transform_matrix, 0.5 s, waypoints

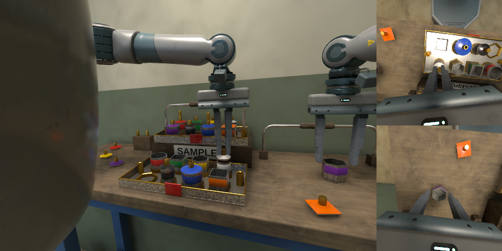R 535 -466 58, 0 0 -100, 19 98 0, 60. L 510 -183 87, 0 0 -100, -15 99 0, 12. Camera 30 -207 256, 95 24 -20, 23 -97 -6
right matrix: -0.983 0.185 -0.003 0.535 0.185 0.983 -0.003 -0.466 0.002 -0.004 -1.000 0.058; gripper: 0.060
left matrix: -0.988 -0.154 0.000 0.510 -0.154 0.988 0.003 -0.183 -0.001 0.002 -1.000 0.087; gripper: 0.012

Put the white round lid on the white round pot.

right matrix: -0.983 0.184 -0.001 0.536 0.184 0.983 -0.003 -0.466 0.001 -0.003 -1.000 0.042
left matrix: -0.988 -0.154 0.001 0.511 -0.154 0.988 0.002 -0.183 -0.002 0.002 -1.000 0.078; gripper: 0.000
